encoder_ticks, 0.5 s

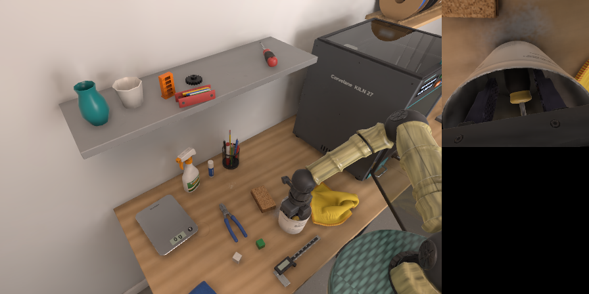R joints 56 90 48 117 -112 53 -111, 422 -99 40, 0 -1 -100, -2 -100 1, 49. Torso joints 926. Camera 156 411 916, 59 -41 -70, -58 -81 -1
2685,3067,2589,3374,777,2650,784,49,926

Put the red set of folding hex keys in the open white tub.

2692,3016,2609,3414,815,2652,784,49,926
